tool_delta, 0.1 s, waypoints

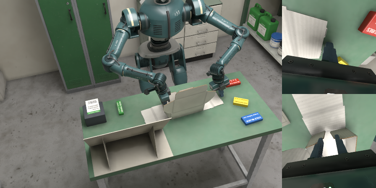R 60 1227 1148, 12 99 8, -29 -4 96, 34. L 422 1287 1264, 26 97 -4, 92 -23 32, 0. Base. Camera 2122, -4 70 71, 100 6 0

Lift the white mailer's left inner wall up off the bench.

R503500514499501500501 L500484501500500500500 B500500500
